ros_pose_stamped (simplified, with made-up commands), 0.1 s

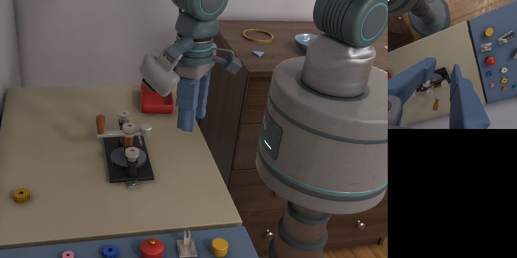R 401 206 176, -1 1 -100, 49 87 0, 36. Base. Camera 523 991 652, -15 -84 -52, -99 11 10
pose: {position: {x: 0.4005, y: 0.2063, z: 0.1761}, orientation: {x: -0.254, y: -0.967, z: -0.004, w: 0.006}}
gripper: {position: 0.0358}
base: {forward: 0.0000, left: 0.0000, turn_left: 0.000}

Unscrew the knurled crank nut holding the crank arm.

pose: {position: {x: 0.4157, y: 0.1864, z: 0.1707}, orientation: {x: -0.300, y: -0.954, z: 0.000, w: 0.001}}
base: {forward: 0.0003, left: 0.0000, turn_left: 0.000}
